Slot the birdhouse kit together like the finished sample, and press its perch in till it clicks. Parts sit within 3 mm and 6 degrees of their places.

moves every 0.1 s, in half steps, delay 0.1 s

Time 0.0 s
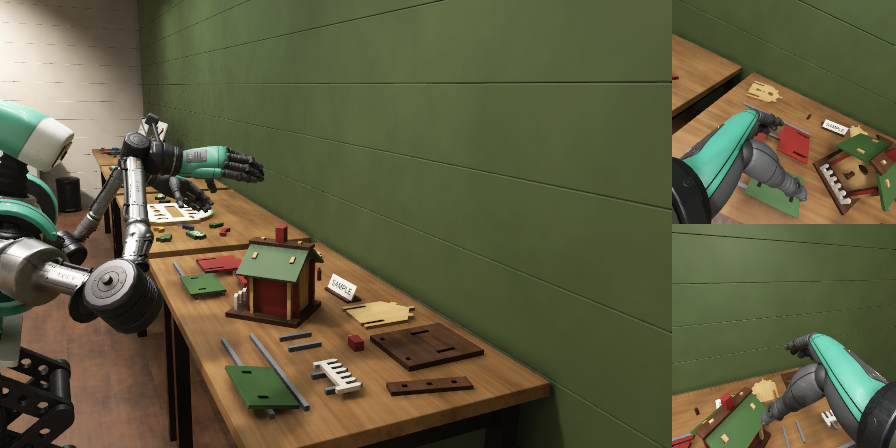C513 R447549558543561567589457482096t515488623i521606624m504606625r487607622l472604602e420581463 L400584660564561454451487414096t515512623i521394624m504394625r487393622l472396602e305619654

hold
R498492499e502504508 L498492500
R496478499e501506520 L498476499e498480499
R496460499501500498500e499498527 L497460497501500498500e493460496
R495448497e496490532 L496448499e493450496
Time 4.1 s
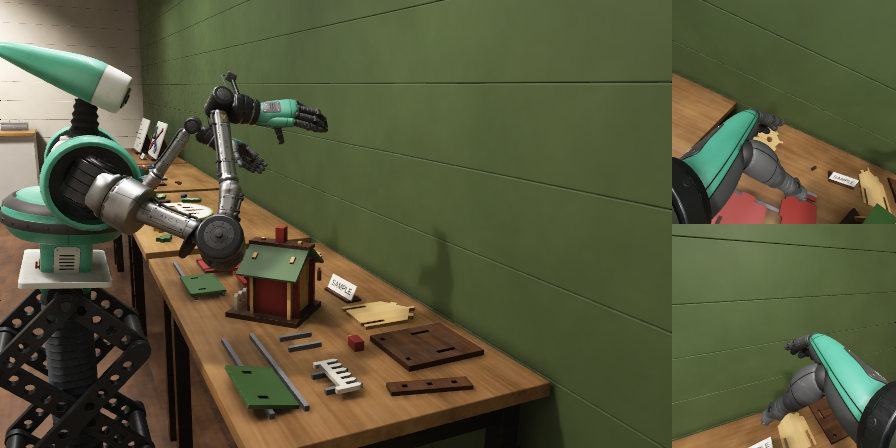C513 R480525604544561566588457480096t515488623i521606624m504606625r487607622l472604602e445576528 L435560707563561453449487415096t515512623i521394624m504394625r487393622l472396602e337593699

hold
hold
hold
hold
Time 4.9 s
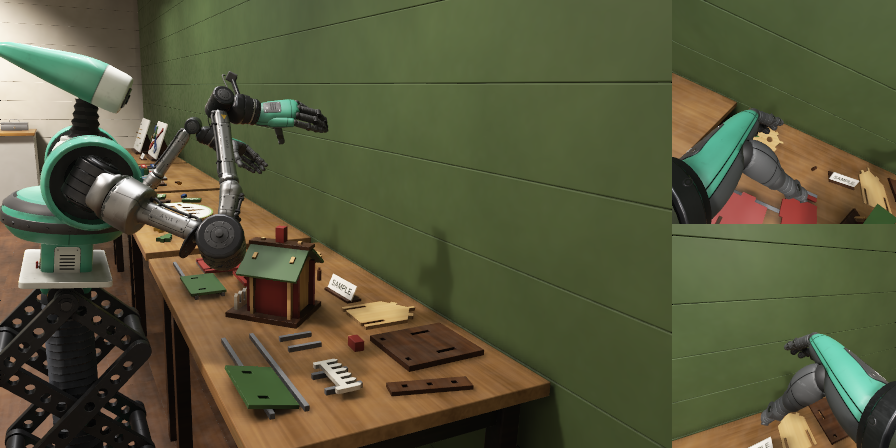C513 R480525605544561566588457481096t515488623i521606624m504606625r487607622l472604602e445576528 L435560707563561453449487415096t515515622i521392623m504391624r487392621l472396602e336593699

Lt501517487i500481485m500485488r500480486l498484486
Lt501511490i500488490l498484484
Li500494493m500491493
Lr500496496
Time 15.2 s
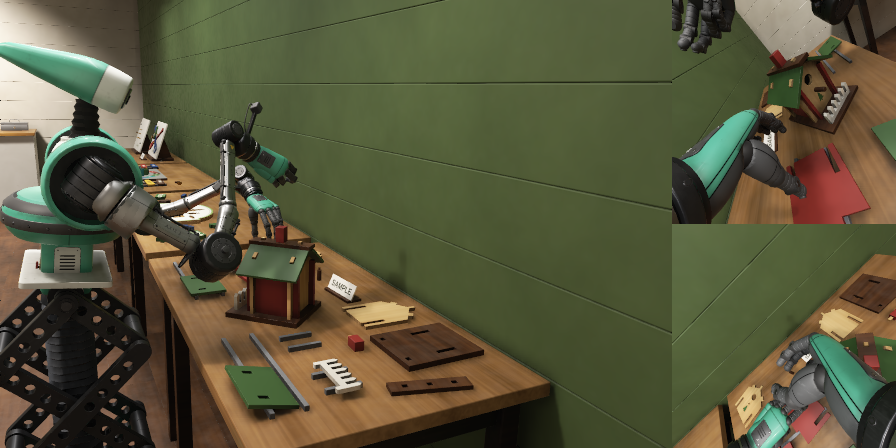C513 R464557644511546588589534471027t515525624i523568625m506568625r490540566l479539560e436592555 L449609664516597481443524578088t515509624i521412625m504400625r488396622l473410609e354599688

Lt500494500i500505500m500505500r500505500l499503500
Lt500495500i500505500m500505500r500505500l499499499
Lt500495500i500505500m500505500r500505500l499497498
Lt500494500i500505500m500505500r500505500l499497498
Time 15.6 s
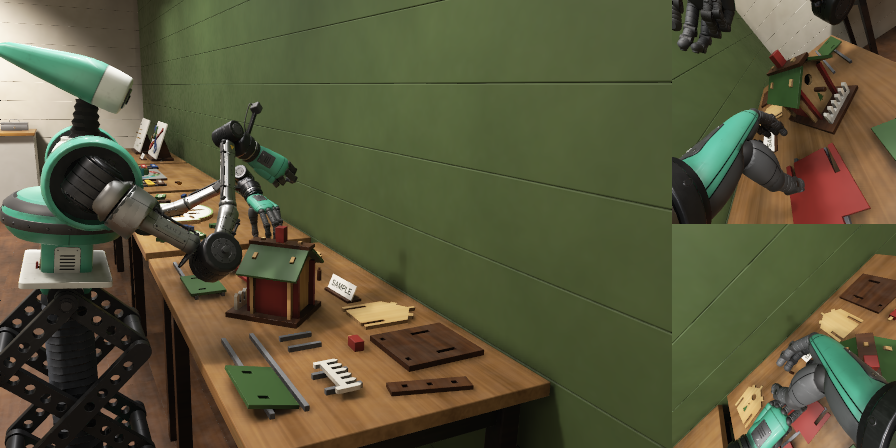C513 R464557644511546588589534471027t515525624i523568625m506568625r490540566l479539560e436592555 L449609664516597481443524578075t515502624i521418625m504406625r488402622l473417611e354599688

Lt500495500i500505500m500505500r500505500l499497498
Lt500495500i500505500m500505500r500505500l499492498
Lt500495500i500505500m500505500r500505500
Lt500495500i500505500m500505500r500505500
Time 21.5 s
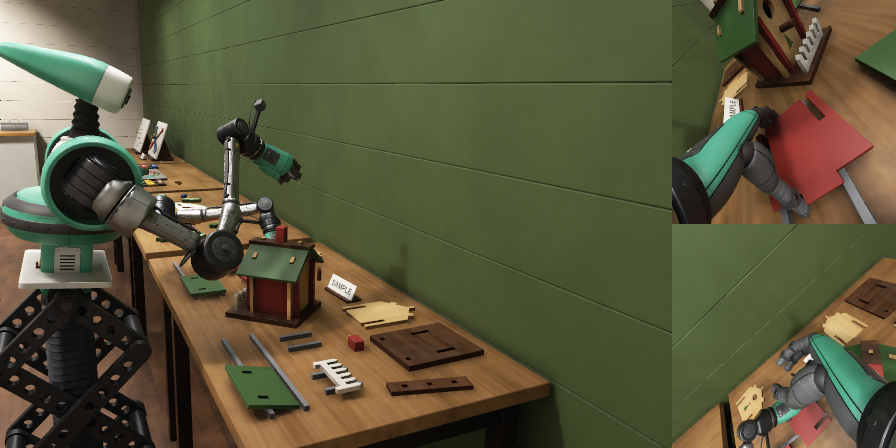C513 R467555644509546588591533474027t515525624i523568625m506568625r490540566l479539560e437591555 L456641672501600498453502588096t515526615i521381617m504381618r488382615l472387596e366597683

Li500503502m500506504r500505503l500506504
Lm500506503r500505503l500508505
Lm500505503r500505503
Lm500506503r500505503l500503502
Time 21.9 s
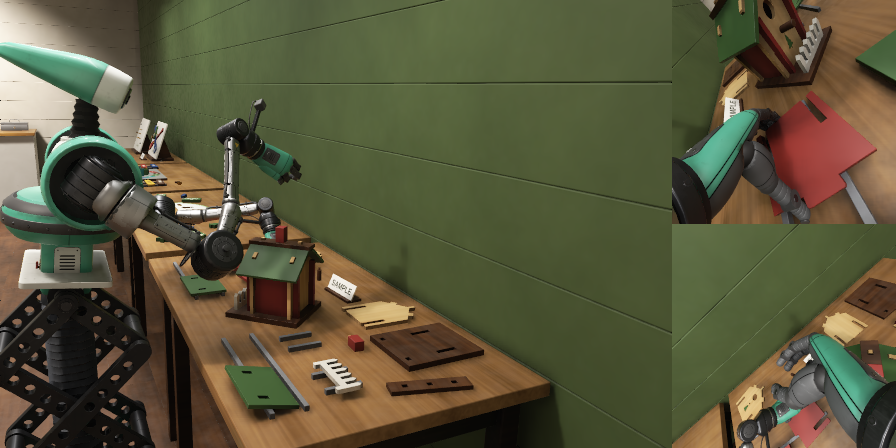C513 R467555644509546588591533474027t515525624i523568625m506568625r490540566l479539560e437591555 L456641672501600498453502588096t515530612i521384619m504388622r488386618l472396602e366597683

Lm500503502r500505503
Lt500495504i500507503m500501500r500506503l500498499
Lt500488507i500511504m500503499
Lt501482509i500513505m500505500
Lm500506501
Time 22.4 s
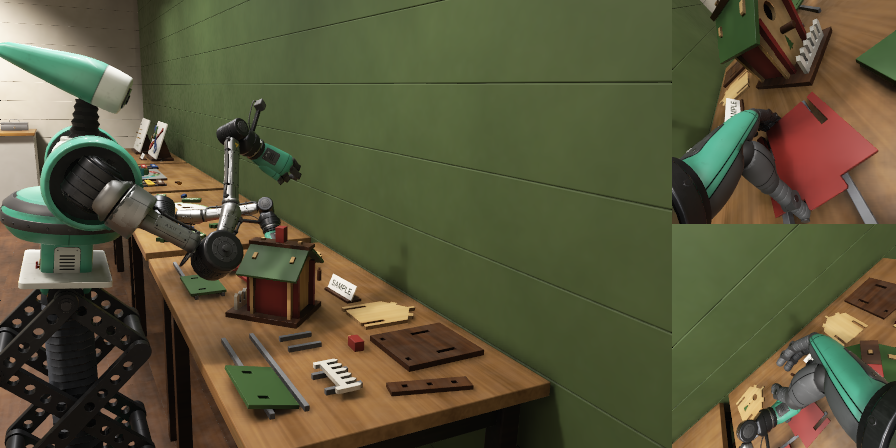C513 R467555644509546588591533474027t515525624i523568625m506568625r490540566l479539560e437591555 L456641671502600498453503588096t515529614i521388620m504390623r488388620l472396603e366597683

Lt500484506i500515505m500510503r500507501l500501501
Lt499486505i499517506m500512503
L498504500500500500500t498488504r500506502
Lt497488504i499518506m500513502r500502501
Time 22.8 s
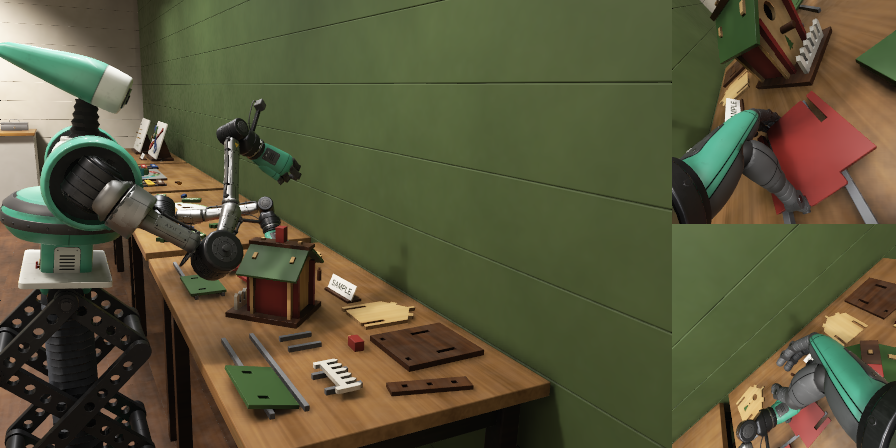C513 R467555644509546588591533474027t515525624i523568625m506568625r490540566l479539560e437591555 L456641672501600498453502588096t517524617i521386620m504389624r488391620l472397603e366597683

hold
L500504500t496488504r501504501
L500502500
Lt496489503i500518506
L500500500
hold
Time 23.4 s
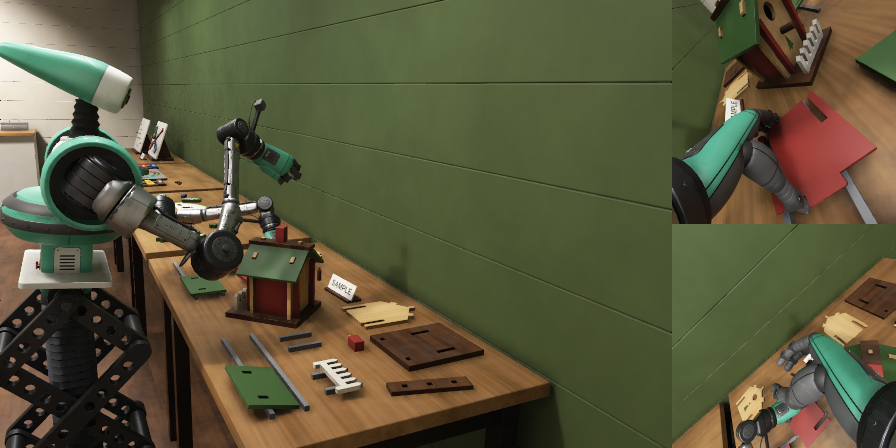C513 R467555644509546588591533474027t515525624i523568625m506568625r490540566l479539560e437591555 L456641672501600498453502588096t516524617i521386620m504389624r487391620l472397603e366597684

L500498500t496490503i500518506r501503501
L500494500
L500490500t495491503m500513502
L500482498
L500470498
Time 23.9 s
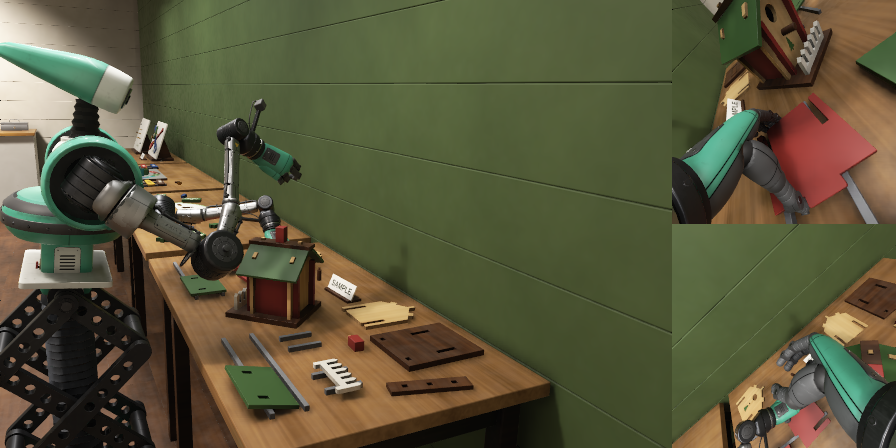C513 R467555644509546588591533474027t515525624i523568625m506568625r490540566l479539560e437591555 L456639672501600498453503588096t515525617i522387621m504390624r488391621l472397603e366597684

L502452501
L505434503500500498500t498491503i499517505
L510416506495496489500
L513404509491494480500
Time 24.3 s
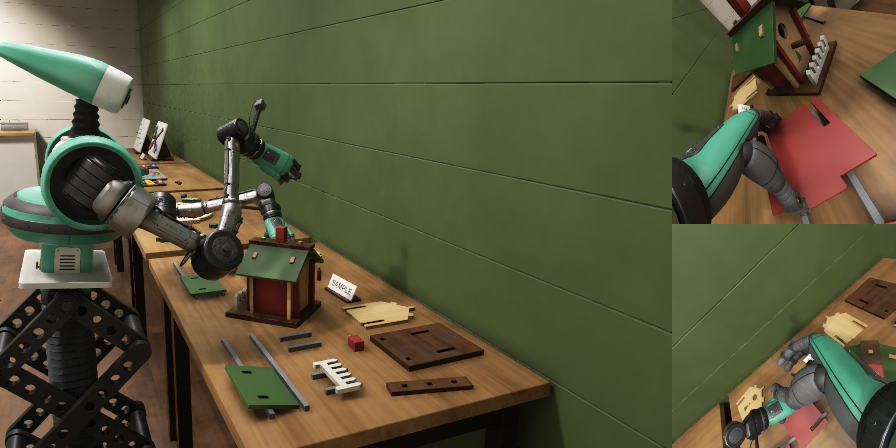C513 R467555644509546588591533474027t515525624i523568625m506568625r490540566l479539560e437591555 L457628672503600498453504588096t514525617i522388621m504390624r488391621l472397603e367595685

L511410512487494472500t499491503i498517505
L511420512484494469500
L509430510484492469500
L509436510485492467500
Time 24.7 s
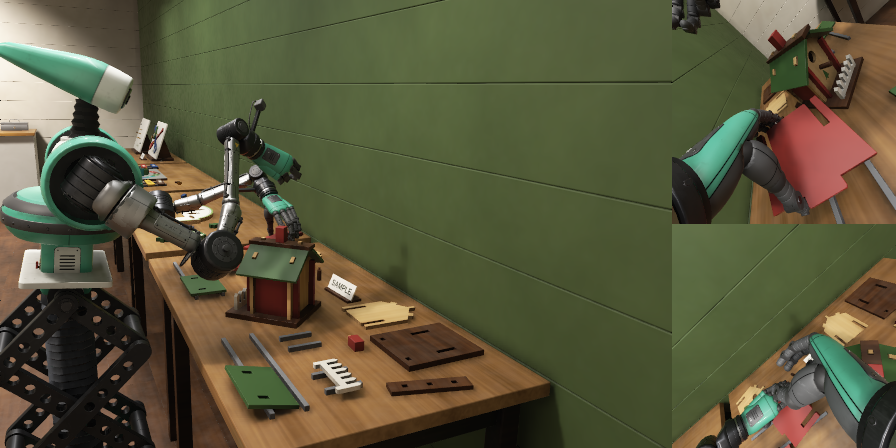C513 R467555644508546588591533474027t515525624i523568625m506568625r490540566l479539560e437591555 L461609674524596488451523584096t515525617i521388621m504390624r488391621l472397603e364594688

L509442510485492467500
L511444510486492469500
L510448508486494469500
L510452508485494467500
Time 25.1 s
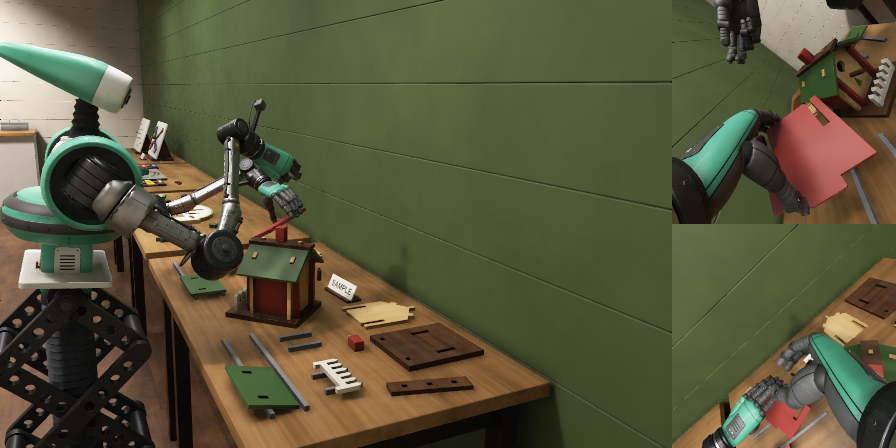C513 R467555644509546588591533474027t515525624i523568625m506568625r490540566l479539560e437591555 L464596676548586481454543578096t515525617i521388621m504390624r488391621l472397603e359597688

L510452508485492467500
L508452508484492469500
L508454506484492469500
L510456508485492467500t498491503i499518505m500514502r501504501
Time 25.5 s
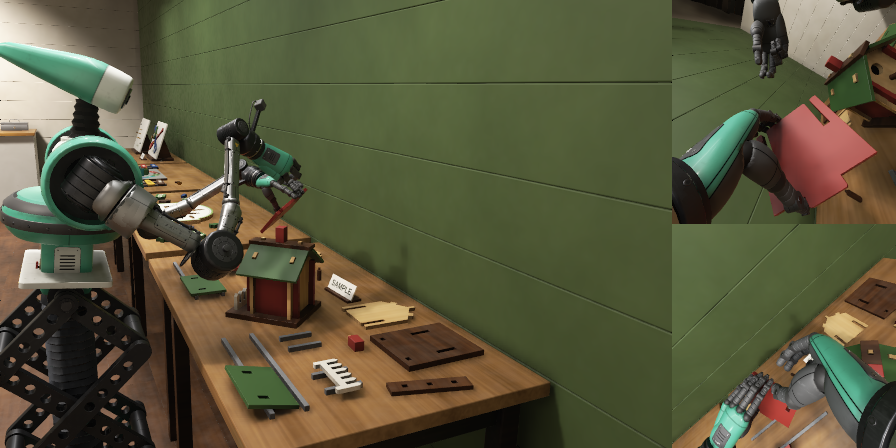C513 R467555644509546588591533474027t515525624i523568625m506568625r490540566l479539560e437591555 L467585678568569475463562570096t515525617i521388621m504390624r488391621l472397603e358601684

L510458508485492467500
L510458508485492467500
L510462506486492469500
L508466506486492471500
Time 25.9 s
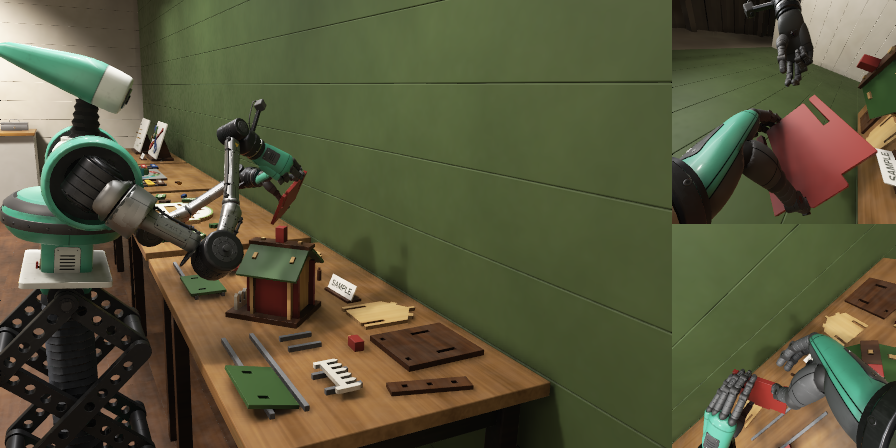C513 R467555644509546588591533474027t515525624i523568625m506568625r490540566l479539560e437591555 L470575679584547473477577560096t516525617i521388621m504390624r488392621l472397603e358606678

L505474505490494478500
L505480503494496485500
L502490501496498493500
L500496500
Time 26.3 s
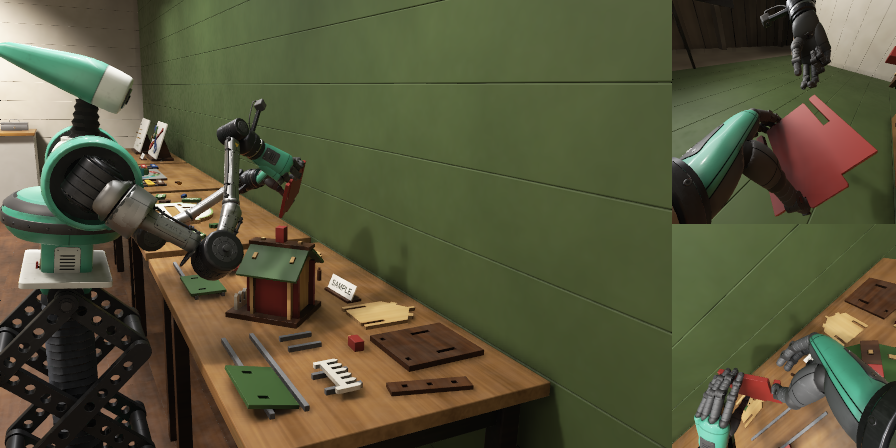C513 R467555644509546588591533474027t515525624i523568625m506568625r490540566l479539560e437591555 L471570680591532474486583554096t516525617i521388621m504391624r488392621l472397603e360608672

hold
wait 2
Lt496490503i499519505m501514502r501503501
hold
hold
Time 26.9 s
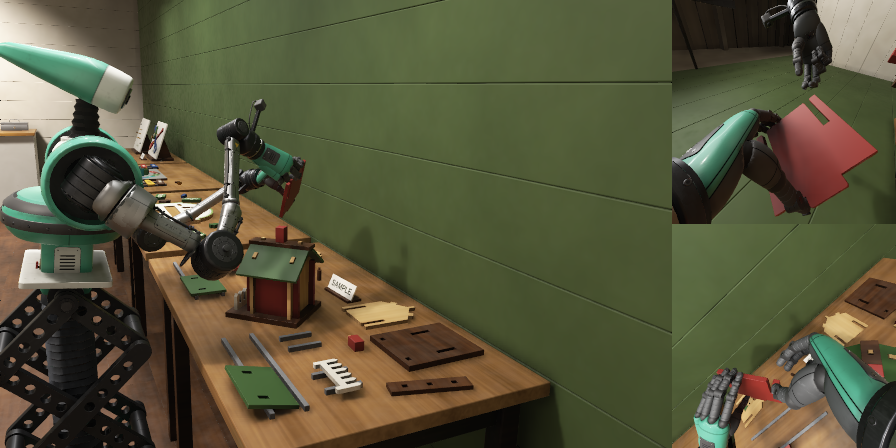C513 R467555644509546588591533474027t515525624i523568625m506568625r490540566l479539560e437591555 L471570680591532474486583554096t516525617i521388621m504391624r488392621l472397603e361609672

hold
hold
L500498498
hold
L500498498
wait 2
R505510519503492497500
R510522539505486495500
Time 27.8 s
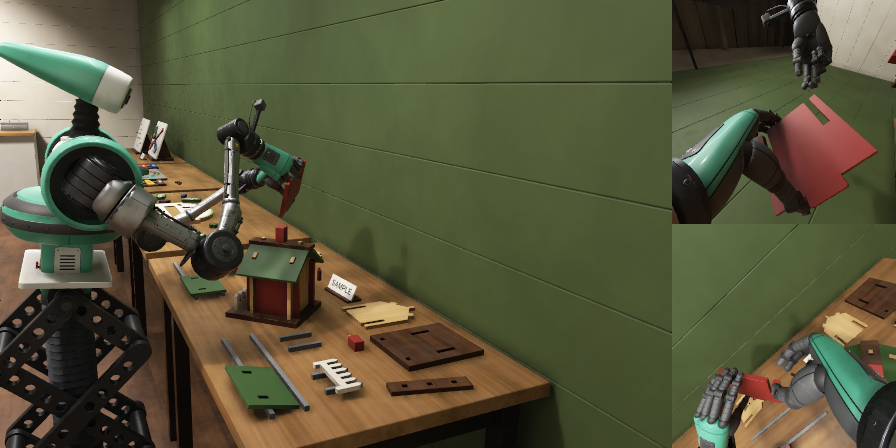C513 R467555644509546588591533474027t515525624i523568625m506568625r490540566l479539560e437591555 L471570680591532474486583554096t516525617i521388621m505390624r488392621l472397603e361609672

R510528547503488495500
R506526546501492498500e502496501
R503522545e510484499
R503520543e508486506
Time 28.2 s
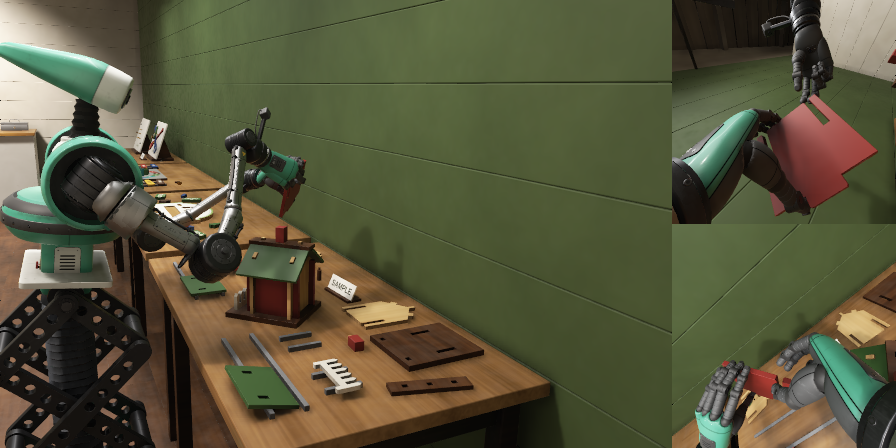C513 R468560654502544590594531483027t515525624i523568625m506568625r490540566l479539560e436592555 L472570680591532474486583554096t516525617i521388621m505390624r488392621l472397603e361609672

R500518541e508486508
R499516535e512484505
R501508518e508488500
hold
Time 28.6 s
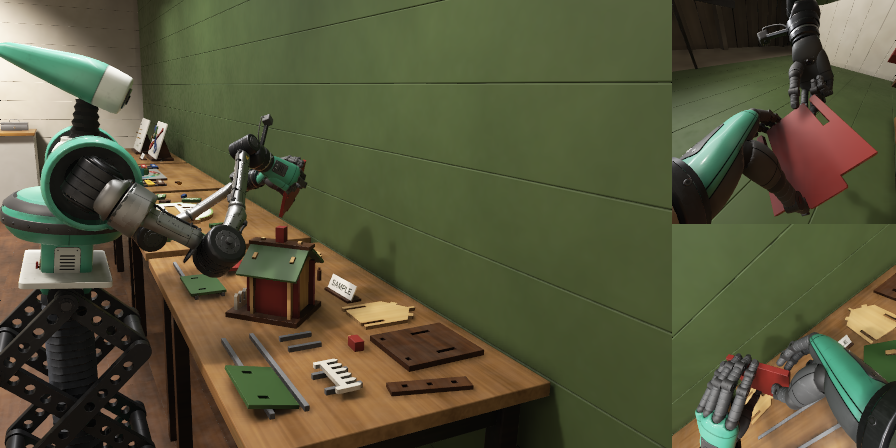C513 R469564662502544590594530483027t515525624i523568625m506568625r490540565l479539560e438588556 L471570681591532474486583554096t514525617i521388621m504390624r488392621l472397603e361609672

L500496492500502498500
R497500505
Rr500500502 Lt501490503i498519505m500513502r502504501
Rt500502500i500497500m500498500
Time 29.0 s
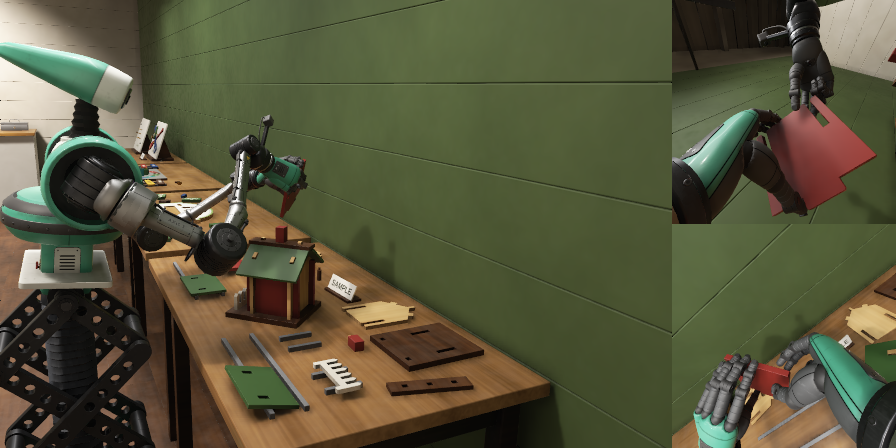C513 R469564663502544590594530483027t515525624i523568625m506568625r490540565l479539560e439588556 L472570681591531474487583554096t512525617i521388621m504390624r488392621l472397603e361608672

R497500505t500504500i500495500m500495500
Ri500495500 Lt502491503
Rt500503501i500495500m500495500
Rt500503501i500495500m500495500r500500501
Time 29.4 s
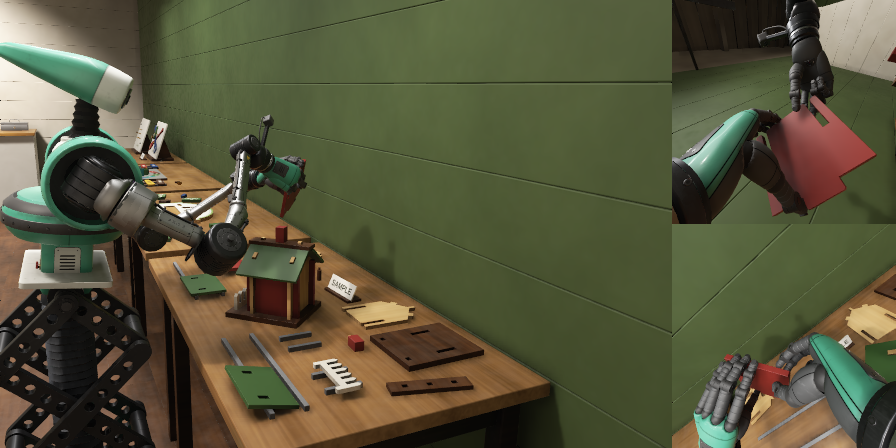C513 R469564663502544590594530483019t515529624i523563625m506563625r490540565l479539560e439588556 L472570681591531474487583554096t513525617i520388621m504390625r488391621l472397603e361608672

Rt500503500i500495500m500495500
Rt500505500i500494500m500495500 Lt503490503
Rt500506500i500496500m500495500r500500502
Rt500505500i500500499m500501500
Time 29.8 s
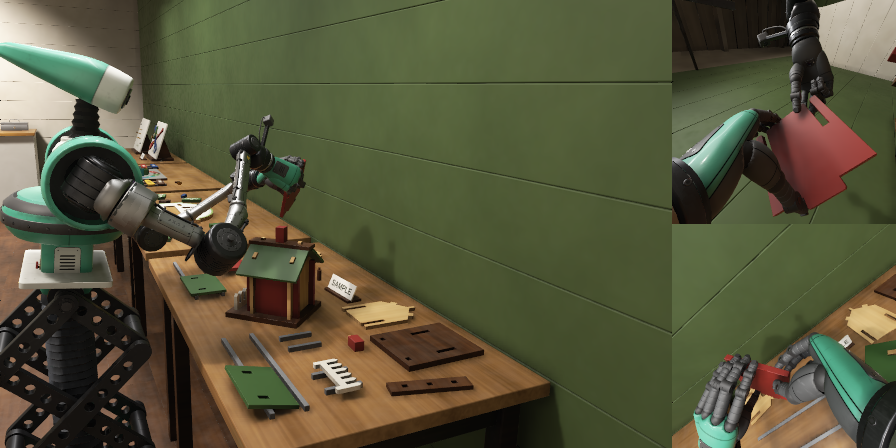C513 R469564663502544590594530483010t515533625i524558626m506558626r490540564l479539560e439588556 L472570681591531474487583554096t514525617i520388621m504390625r488392621l472397603e361608672

Rt500505500m500501500
Rt500505499i500495499m500497499
Rt501512496i499491498m500492497r500500499l500500498
Rt502519492i498488496m500489495r500500497l501500497
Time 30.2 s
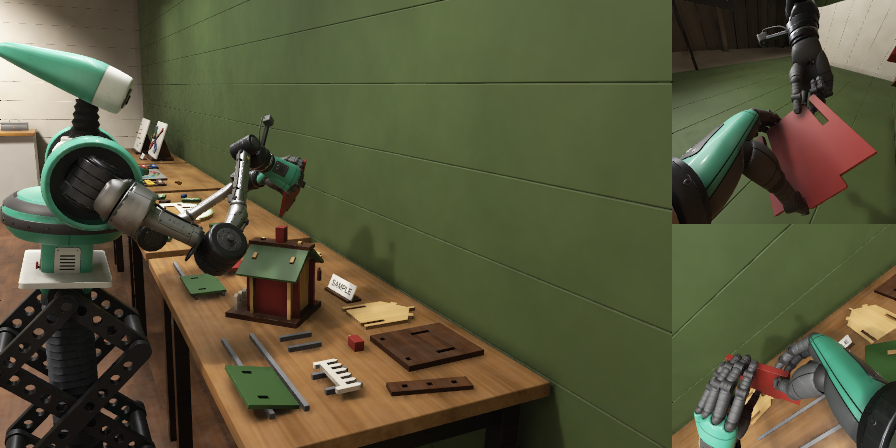C513 R469564663502544590594530483007t515536625i524557626m506558626r490540564l479539560e439588556 L472570681591531474487583554096t515525617i520388621m504390625r488392621l472397603e361608672

Rt502520492i497488496
Rt502521491m499491496r500500497l501501497
Rt502521492m499492497 Lt498491503i500520506r501503501
Rr500501497l500500498 L499496494
